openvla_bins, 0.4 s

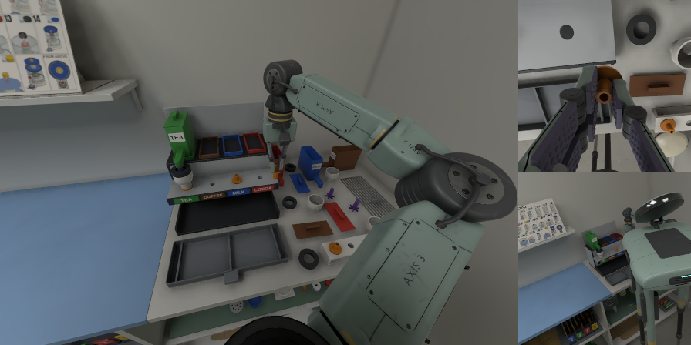R 55 -25 549, 0 79 62, 100 -5 7, 13. Base. Head 13 38. Camera 547, 0 -79 -62

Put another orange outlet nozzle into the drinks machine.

95 123 155 127 115 117 19 128 128 128 128 128
